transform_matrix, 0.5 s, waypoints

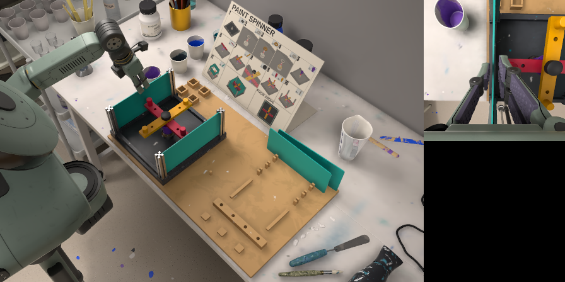R 588 302 176, 26 3 -96, 10 -100 -1, 14. Camera 146 -634 1195, 37 48 -80, 78 -62 -1
matrix: 0.960 0.096 0.262 0.588 0.091 -0.995 0.030 0.302 0.263 -0.005 -0.965 0.176; gripper: 0.014

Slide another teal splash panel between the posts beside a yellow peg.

matrix: 0.800 0.595 0.081 0.645 0.591 -0.804 0.066 0.196 0.104 -0.005 -0.995 0.195; gripper: 0.010
